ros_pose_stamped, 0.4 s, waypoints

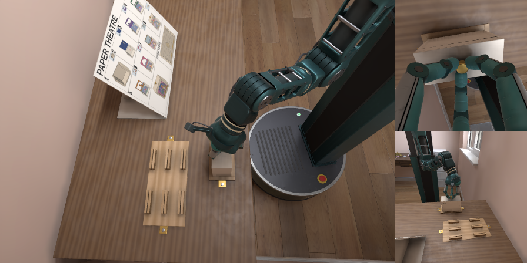R 435 153 120, 9 -12 -99, -74 -67 1, 10, tips 0 -13 152, 13 8 153, -11 6 152. Base. Camera 475 396 788, 3 -41 -91, -98 15 -10
pose: {position: {x: 0.4352, y: 0.1532, z: 0.1204}, orientation: {x: 0.911, y: -0.406, z: 0.064, w: 0.035}}
gripper: {position: 0.0104}
thumb: {thumb_x: 0.0000, thumb_y: -0.0125, thumb_z: 0.1522}
index: {index_x: 0.0134, index_y: 0.0077, index_z: 0.1526}
middle: {middle_x: -0.0109, middle_y: 0.0063, middle_z: 0.1516}
base: {forward: 0.0000, left: 0.0000, turn_left: 0.000}

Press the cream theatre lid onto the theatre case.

pose: {position: {x: 0.4342, y: 0.1526, z: 0.1099}, orientation: {x: 0.911, y: -0.405, z: 0.062, w: 0.037}}
gripper: {position: 0.0150}
thumb: {thumb_x: 0.0010, thumb_y: 0.0103, thumb_z: 0.1383}
index: {index_x: -0.0156, index_y: -0.0123, index_z: 0.1306}
middle: {middle_x: 0.0161, middle_y: -0.0077, middle_z: 0.1317}
